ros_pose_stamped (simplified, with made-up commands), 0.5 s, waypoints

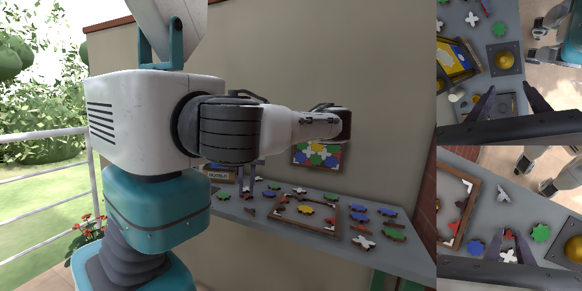R 422 15 38, 0 0 -100, -54 84 0, 28. L 298 267 190, 0 0 -100, -95 -30 0, 70. Base. Camera -179 -454 390, 67 71 -22, 73 -69 2
right_pose: {position: {x: 0.4223, y: 0.0147, z: 0.0381}, orientation: {x: -0.281, y: 0.960, z: -0.001, w: 0.000}}
right_gripper: {position: 0.0281}
left_pose: {position: {x: 0.2976, y: 0.2670, z: 0.1897}, orientation: {x: 0.808, y: -0.590, z: 0.001, w: 0.000}}
left_gripper: {position: 0.0696}
base: {forward: 0.0000, left: 0.0000, turn_left: 0.000}

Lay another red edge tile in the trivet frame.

right_pose: {position: {x: 0.4217, y: 0.0137, z: 0.0167}, orientation: {x: -0.282, y: 0.959, z: 0.000, w: 0.001}}
left_pose: {position: {x: 0.2976, y: 0.2670, z: 0.1896}, orientation: {x: 0.808, y: -0.590, z: 0.000, w: 0.001}}
